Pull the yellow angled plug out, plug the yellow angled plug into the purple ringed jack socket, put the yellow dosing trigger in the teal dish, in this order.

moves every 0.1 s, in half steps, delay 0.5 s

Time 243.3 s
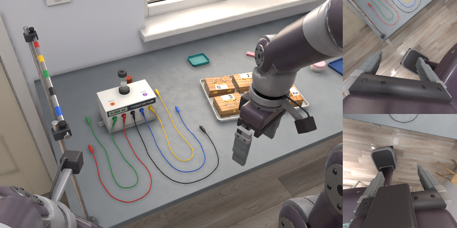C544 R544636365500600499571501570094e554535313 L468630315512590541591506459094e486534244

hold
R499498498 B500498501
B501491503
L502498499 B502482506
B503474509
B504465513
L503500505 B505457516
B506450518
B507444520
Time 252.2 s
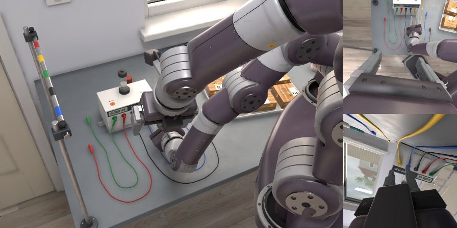C544 R489695449464515592422548461031e545627403 L495630376483590539596506527094e556535333

hold
hold
R503496501 L506498501
hold
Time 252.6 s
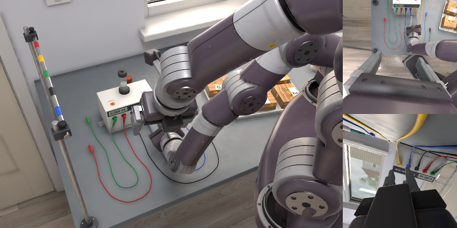C544 R489695449464514592419545462031e545629403 L495630376483590539596506527094e555535333

hold
R503498501
hold
R503498501
R502502506500500500495
R500510519
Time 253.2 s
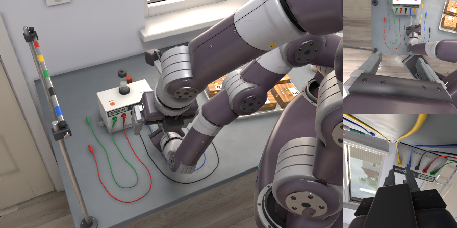C544 R489695449464514592420546462031e545629403 L495630376483590539596506527094e556535333

R496516531500500500492
R493522540498498501500
R491520542 L503498501
R494512535
R493502526
R493498522
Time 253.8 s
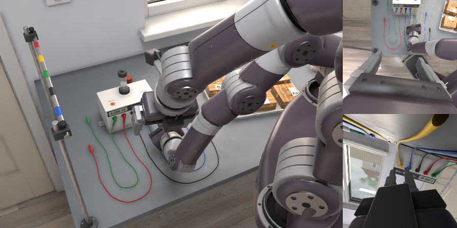C544 R489696452464514592420546462018e545630404 L495630376483590539596506527094e556535333

R494498516
L503498501
R501498502
R503498501501500502481
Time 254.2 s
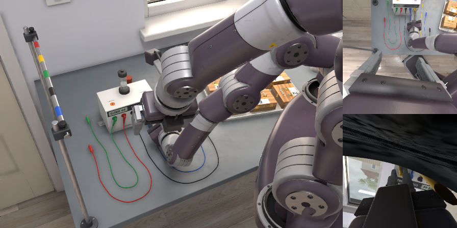C544 R487700460464514592420545461018e544633410 L495630376483590539596506527094e556535333

hold
R503498501
R503498501500500500500
hold
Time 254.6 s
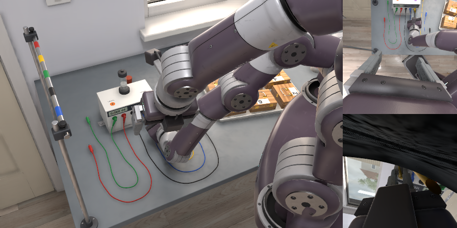C544 R485700463464515592420545461018e543634412 L495630376483590539596506527094e556535333

hold
R505498497
R508498490
R512498482
R515498476
R516498473
